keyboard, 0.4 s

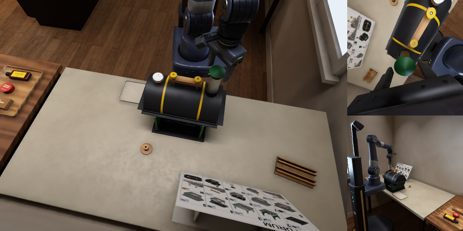R 156 506 439, 0 100 0, -54 0 84, 68. Base. Camera 1630, 1 88 47, 100 -1 0

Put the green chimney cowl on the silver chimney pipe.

> a2 r55 w25
